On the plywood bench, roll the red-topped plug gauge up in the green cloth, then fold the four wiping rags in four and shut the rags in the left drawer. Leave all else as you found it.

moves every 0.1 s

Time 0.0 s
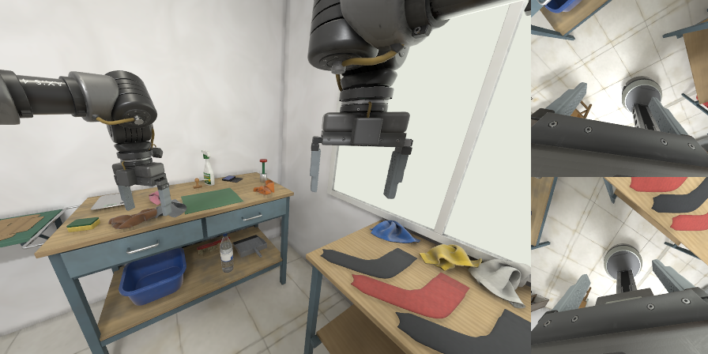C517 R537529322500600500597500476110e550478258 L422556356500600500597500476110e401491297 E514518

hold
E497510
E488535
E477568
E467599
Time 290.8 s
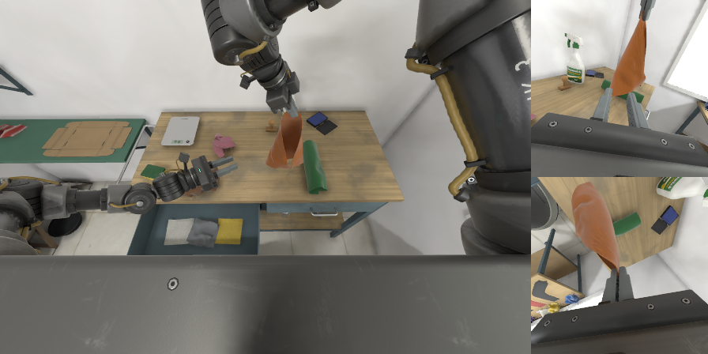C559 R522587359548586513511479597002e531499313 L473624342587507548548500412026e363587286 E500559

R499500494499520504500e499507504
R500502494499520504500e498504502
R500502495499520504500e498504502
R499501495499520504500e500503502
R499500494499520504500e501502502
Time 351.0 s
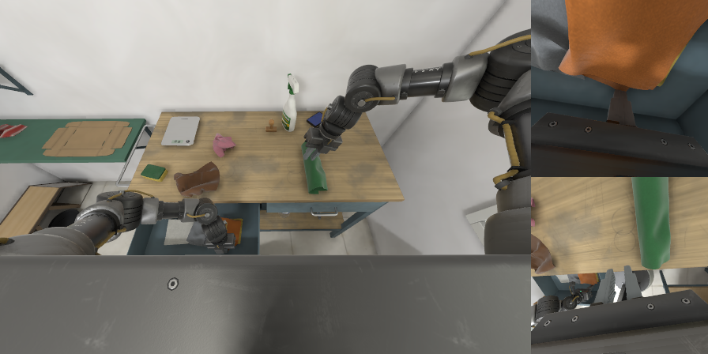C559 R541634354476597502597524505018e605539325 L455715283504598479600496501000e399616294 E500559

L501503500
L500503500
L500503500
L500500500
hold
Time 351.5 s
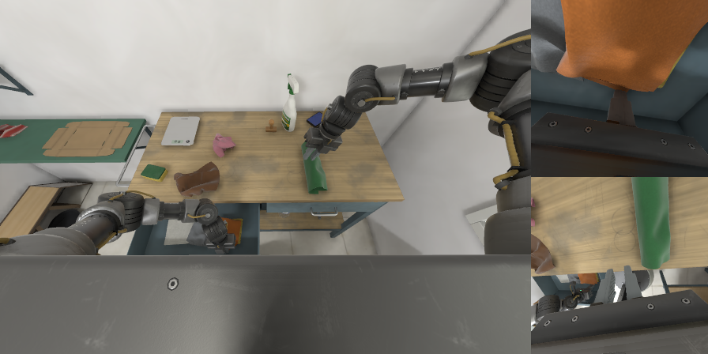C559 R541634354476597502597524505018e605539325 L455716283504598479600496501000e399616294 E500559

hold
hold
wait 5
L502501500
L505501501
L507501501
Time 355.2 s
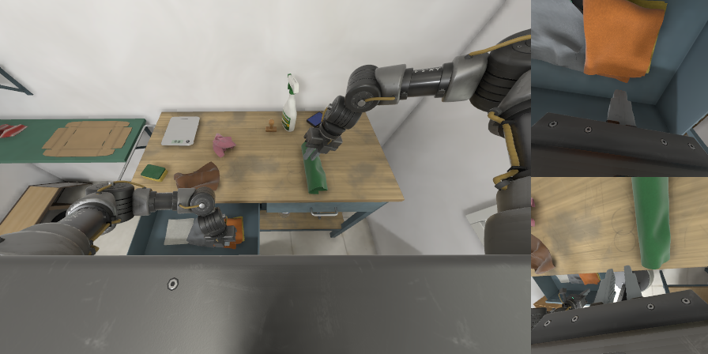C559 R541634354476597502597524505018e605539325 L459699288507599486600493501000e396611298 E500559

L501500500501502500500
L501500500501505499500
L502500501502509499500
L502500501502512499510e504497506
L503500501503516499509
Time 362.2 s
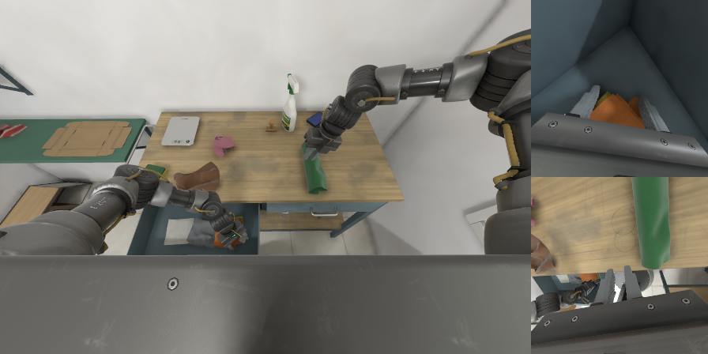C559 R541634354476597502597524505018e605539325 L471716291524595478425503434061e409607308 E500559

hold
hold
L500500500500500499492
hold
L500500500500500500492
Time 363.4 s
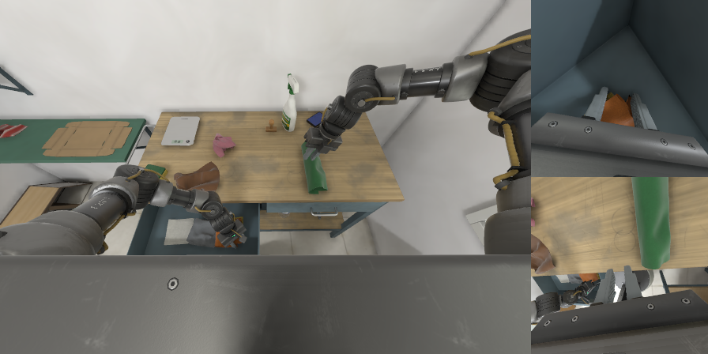C559 R541634354476597502597524505018e605539325 L471716291524595478425503434034e409607308 E500559

hold
L500500500
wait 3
L500499500
L500497499
L500496499500500499509
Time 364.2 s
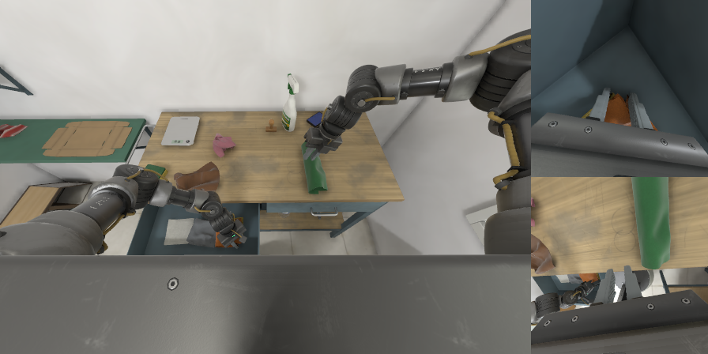C559 R541634354476597502597524505018e605539325 L471715291524595478425503434033e409607308 E500559

L502495498
L502492497500500500500
L501485498500497502500
L498478500501493503500
L496472502502490505500
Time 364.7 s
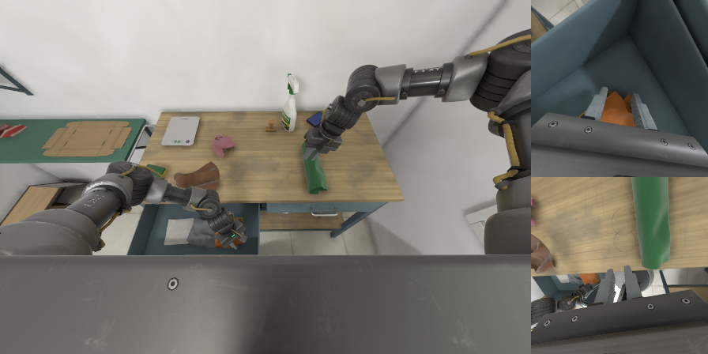C559 R541634354476597502597524505018e605539325 L471708290523595480429502429042e406604309 E500559

L494469503503488506500
L494471503502488505500
L494476503502489504500
L496483502501493503500
L497489501501495503500
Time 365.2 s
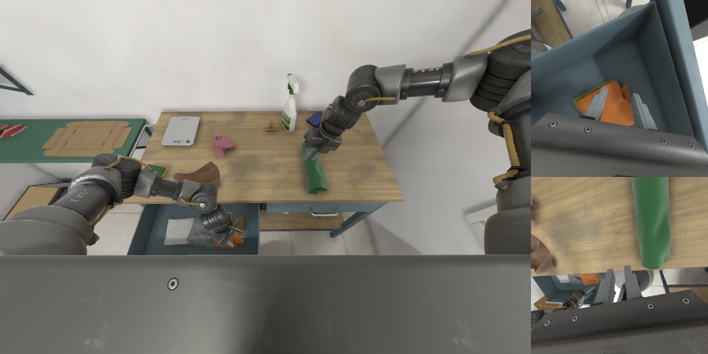C559 R541634354476597502597524505018e605539325 L468696292519597488442501418042e401598311 E500559

Le503495505
L500498500
hold
hold
hold
L499496501500499500500
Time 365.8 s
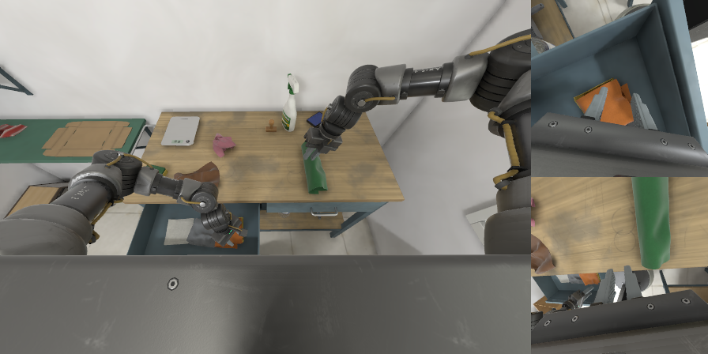C559 R541634354476597502597524505018e605539325 L468695292518598488444500417042e402597313 E500559

L498491502500497500500
L496482504500494501500
L494475506500492501495
L492469509500489501500
L490465512501486501490
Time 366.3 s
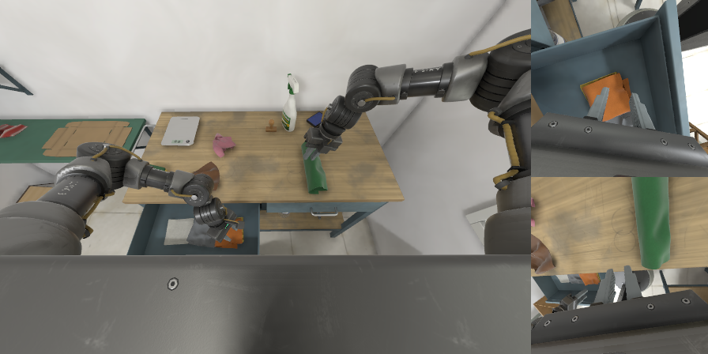C559 R541634354476597502597524505018e605539325 L465683295518598491456500410031e398591314 E500559

L488464515501483502500
L487466517500481502500
L487470519500480501500e487472505
L487474520500480501500
L488478521500480501500
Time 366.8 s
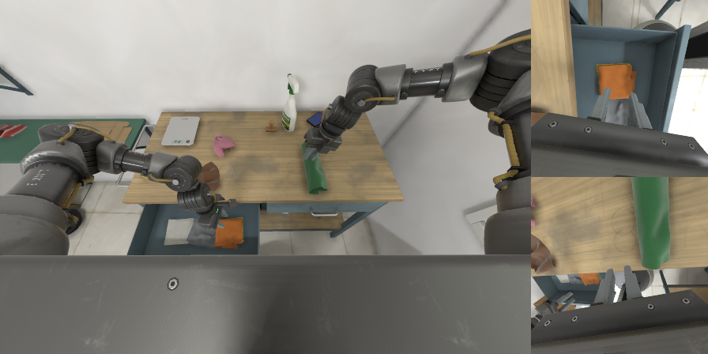C559 R541634354476597502597524505018e605539325 L459668304518598498488500401031e391578317 E500559

L487479522499480500500
L487481523499480500500
L487482524500480500500
L488484524500480500500
L488486525500479500500
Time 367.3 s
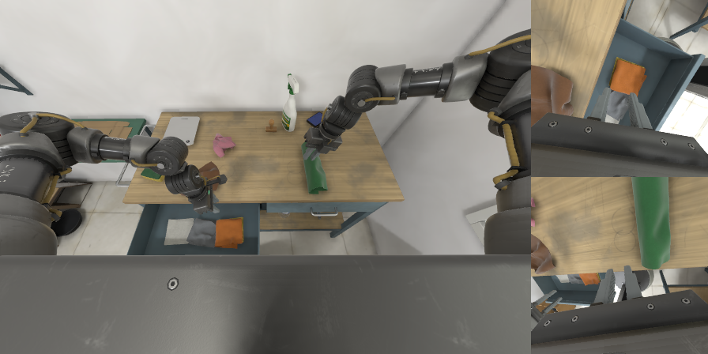C559 R541634354476597502597524505018e605539325 L452659316518598503523499403031e384569316 E500559

L488488525500479500500
L488490526500480500500
L487493527500480500500
L488495527500480501500
L489498527500480501500e499494501
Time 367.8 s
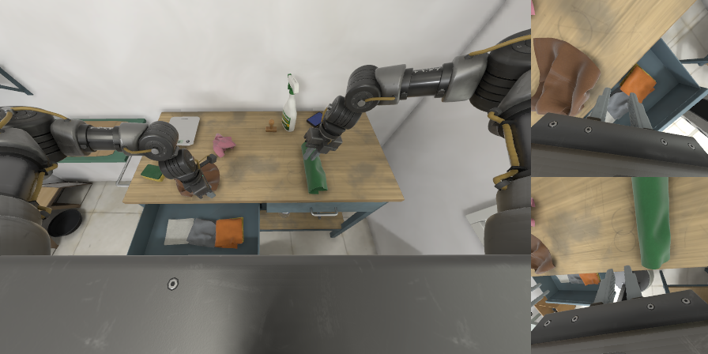C559 R541634354476597502597524505018e605539325 L446655329515598509556499417031e380565314 E500559

L489499528500480500500e500494501
L489501529500479500500
L489501528500480500500
L490502529500480500500
L489502530500480500500
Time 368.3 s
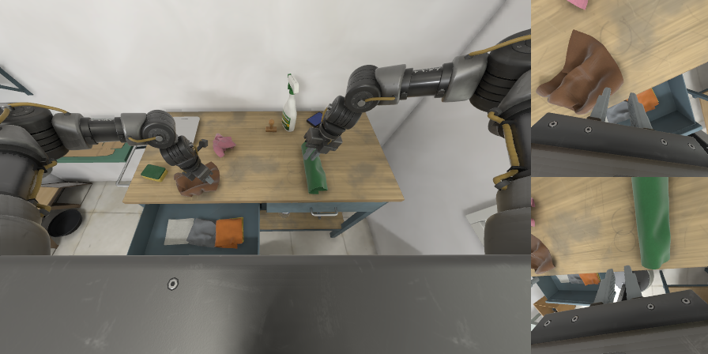C559 R541634354476597502597524505018e605539325 L441655344511598513581499442031e380563315 E500559

L490503530500480500500
L490503530500480500500
L490504532500479501500
L489504532500480501500
L489506533501480500500e514500509
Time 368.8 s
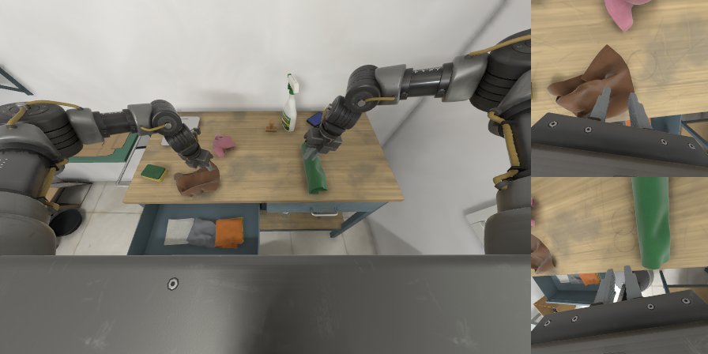C559 R541634354476597502597524505018e605539325 L436657358506599515595499470031e385565317 E500559

L490507534501480500500e514502508
L492508533501483500500
L494510530500487500500
L496514524
L499518517
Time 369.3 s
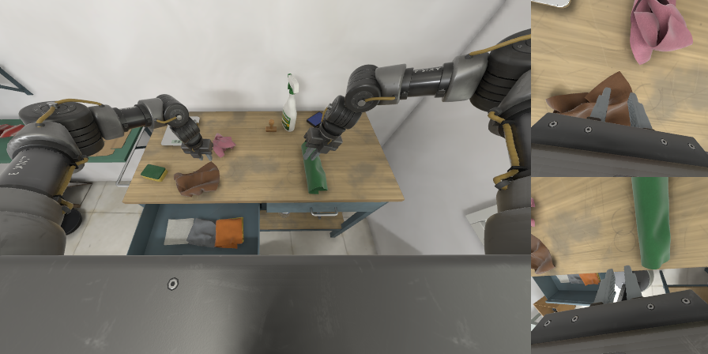C559 R541634354476597502597524505018e605539325 L432663374502599516600499495031e393567322 E500559

L500521510
L500519506
L500515503
L499509502501499500500
L500504501
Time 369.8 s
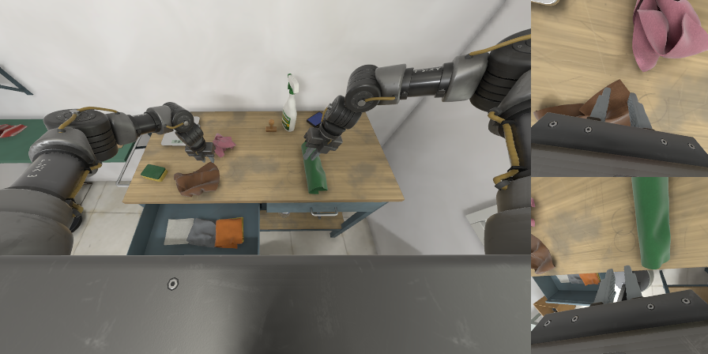C559 R541634354476597502597524505018e605539325 L432670377502599517600499496031e398573322 E500559

hold
hold
hold
L500502499
L499504500
L499509500
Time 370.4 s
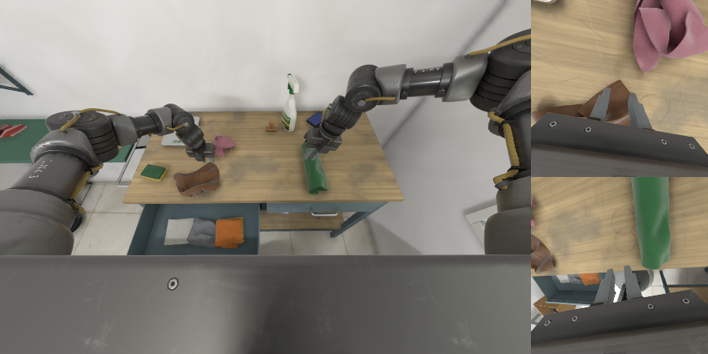C559 R541634354476597502597524505018e605539325 L432672377502598517600499496031e398574322 E500559

L499511501
L499513500
L499513501
L499511500
L499506500
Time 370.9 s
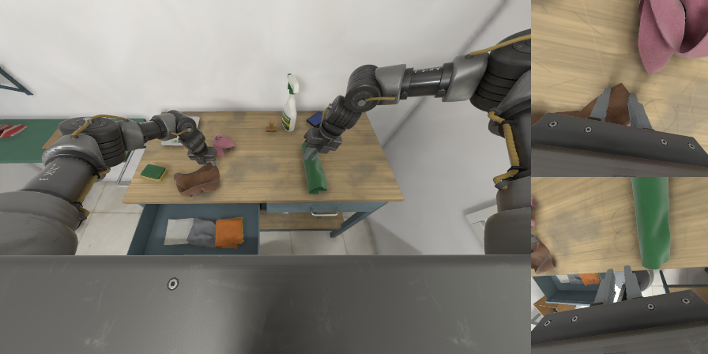C559 R541634354476597502597524505018e605539325 L431678377502599517600499496031e400578322 E500559

L499502500
L500501500
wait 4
L500501500
L500503500
L500504500
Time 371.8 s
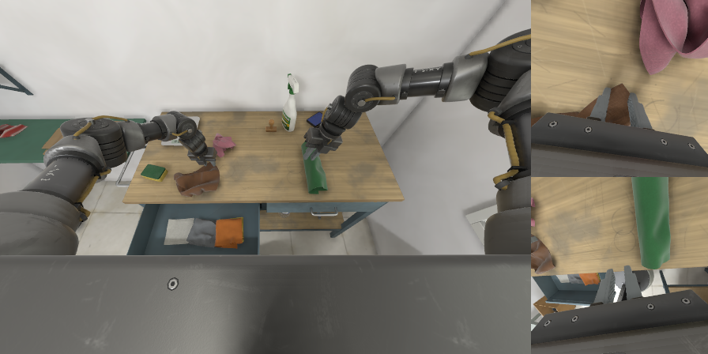C559 R541634354476597502597524505018e605539325 L431678377501598517600499496031e401578322 E500559

hold
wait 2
L500503500
L500503500499500500495
hold
L500503500500500500495
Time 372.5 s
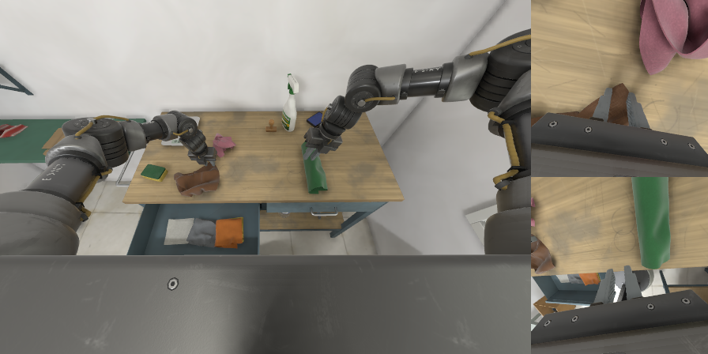C559 R541634354476597502597524505018e605539325 L431678378501599517600500496027e402578322 E500559

L500503500500500500497
hold
L500503500500500500490
L500504499500500500497
hold
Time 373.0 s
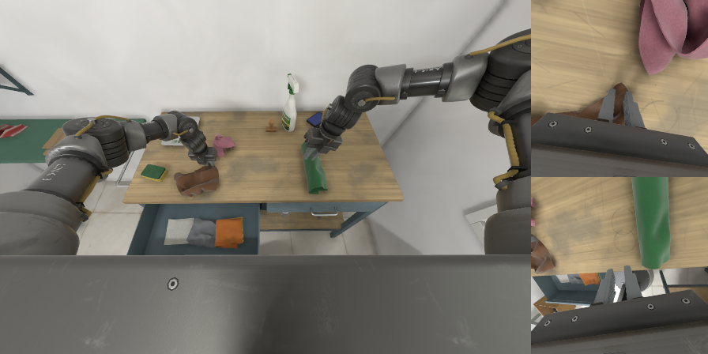C559 R541634354476597502597524505018e605539325 L431678378501599517600500496016e402578322 E500559

L499503499500500499497
hold
hold
L500504499
hold
hold
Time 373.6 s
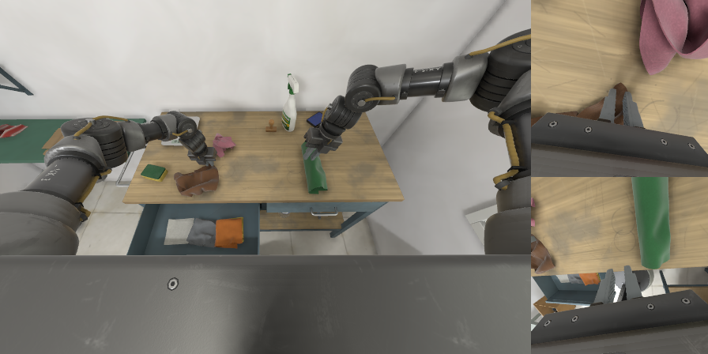C559 R541634354476597502597524505018e605539325 L431678378501598517600499496014e401578322 E500559

L500503499500501500496
hold
L500504499499500500497
hold
L500503500500500500495
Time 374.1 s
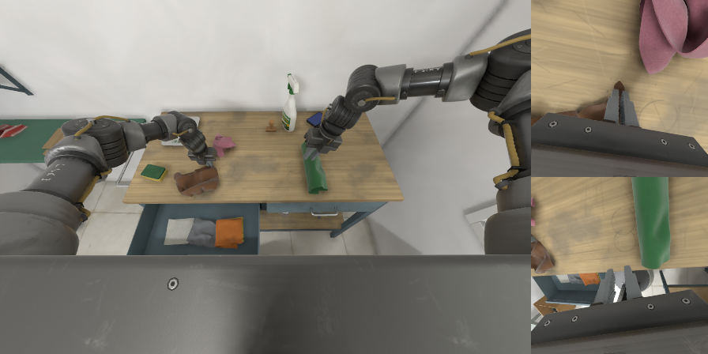C559 R541634354476597502597524505018e605539325 L431678378501599517600499496005e401578322 E500559

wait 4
L499504500
hold
hold
L500501500
hold
